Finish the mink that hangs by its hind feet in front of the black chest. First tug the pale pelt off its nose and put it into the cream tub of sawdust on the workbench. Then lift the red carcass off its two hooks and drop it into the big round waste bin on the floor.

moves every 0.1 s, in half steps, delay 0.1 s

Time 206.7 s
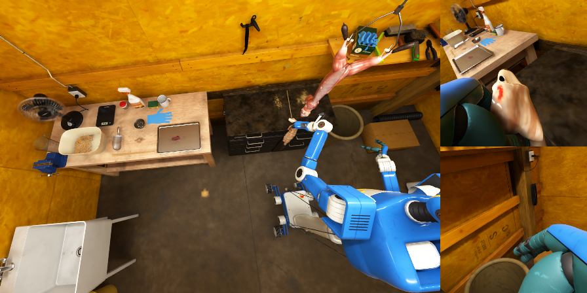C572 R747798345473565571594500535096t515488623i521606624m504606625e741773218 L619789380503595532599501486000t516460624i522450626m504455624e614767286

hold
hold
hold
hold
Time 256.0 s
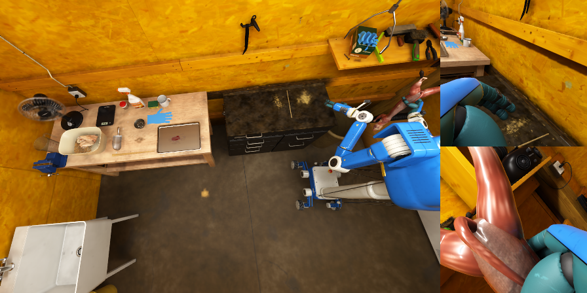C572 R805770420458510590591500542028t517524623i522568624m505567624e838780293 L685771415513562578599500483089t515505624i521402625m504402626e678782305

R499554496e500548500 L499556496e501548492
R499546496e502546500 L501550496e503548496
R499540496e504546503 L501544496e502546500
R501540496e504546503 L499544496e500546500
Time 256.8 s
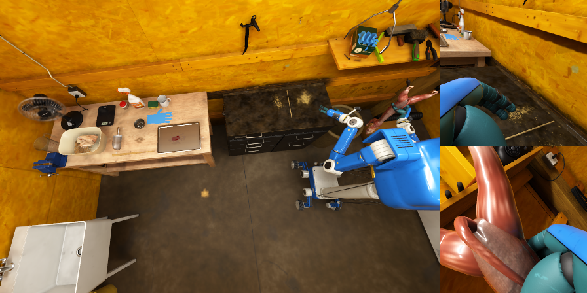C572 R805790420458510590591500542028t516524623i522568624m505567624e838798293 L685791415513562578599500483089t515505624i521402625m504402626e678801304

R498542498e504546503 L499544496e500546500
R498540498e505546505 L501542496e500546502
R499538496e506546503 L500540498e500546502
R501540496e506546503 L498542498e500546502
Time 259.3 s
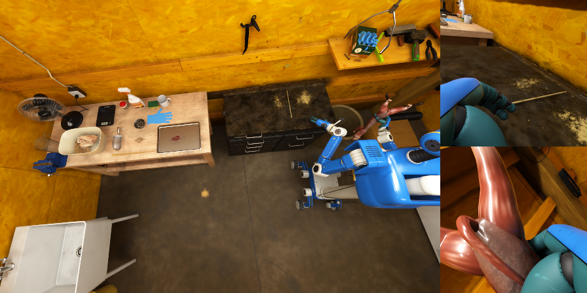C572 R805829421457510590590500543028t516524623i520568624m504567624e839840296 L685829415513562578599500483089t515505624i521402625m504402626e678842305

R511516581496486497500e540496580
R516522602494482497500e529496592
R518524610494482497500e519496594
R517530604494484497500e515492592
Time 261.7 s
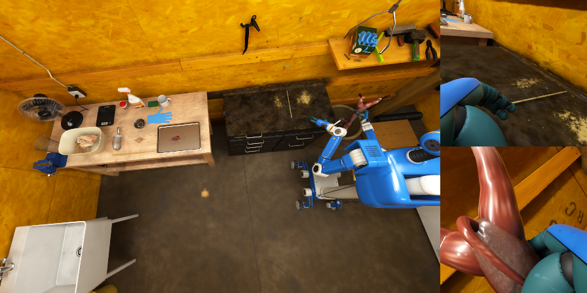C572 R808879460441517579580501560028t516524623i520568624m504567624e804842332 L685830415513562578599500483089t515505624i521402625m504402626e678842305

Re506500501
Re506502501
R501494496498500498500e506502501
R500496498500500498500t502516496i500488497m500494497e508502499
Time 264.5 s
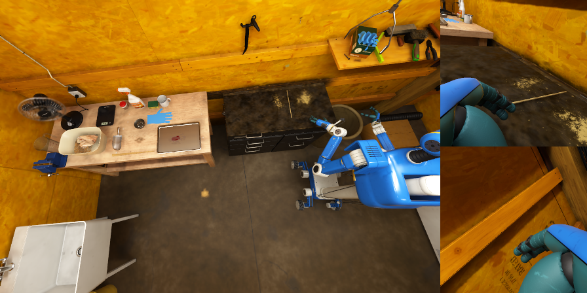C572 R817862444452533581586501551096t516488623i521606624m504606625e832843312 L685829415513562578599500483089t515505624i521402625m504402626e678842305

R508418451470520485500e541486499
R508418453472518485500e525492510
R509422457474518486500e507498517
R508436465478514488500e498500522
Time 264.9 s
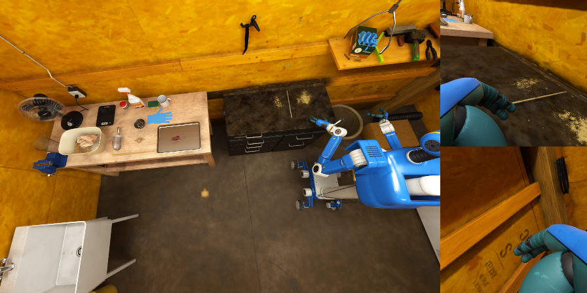C572 R819848434465552578592502540096t516488623i521606624m504606625e841840310 L685829415513562578599500483089t515505624i521402625m504402626e678842305

R506452475483512491500e496500522
R504472487491506494500e495500515
hold
hold
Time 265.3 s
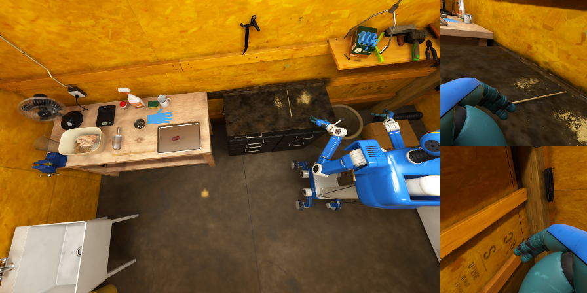C572 R820840430473562574594500534096t516488623i521606624m504606625e841840314 L685829415513562578599500483089t515505624i521402625m504402626e678842305

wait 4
R502498500
hold
hold
hold
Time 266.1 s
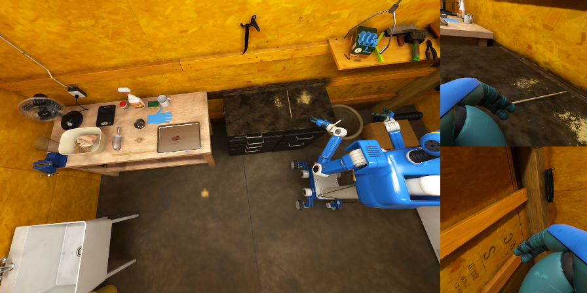C572 R820840430473561574594500534096t516488623i521606624m504606625e841840314 L685829415513562578599500483089t515505624i521402625m504402626e678842305

hold
hold
hold
hold
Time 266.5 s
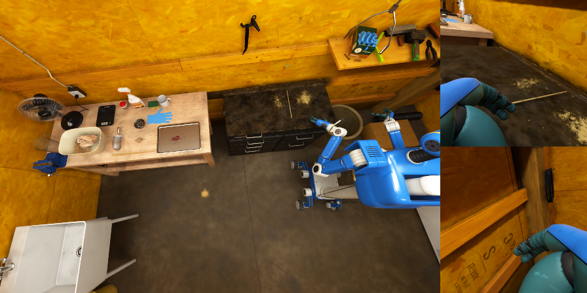C572 R820840430473561574594500534096t516488623i521606624m504606625e841840314 L685829415513562578599500483089t515505624i521402625m504402626e678842305

hold
hold
hold
hold
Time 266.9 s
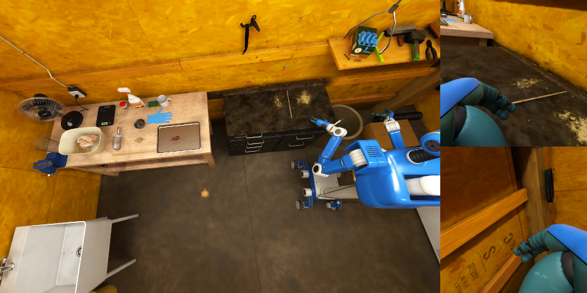C572 R820840430473561574594500534096t516488623i521606624m504606625e841840314 L685829415513562578599500483089t515505624i521402625m504402626e678842305

done
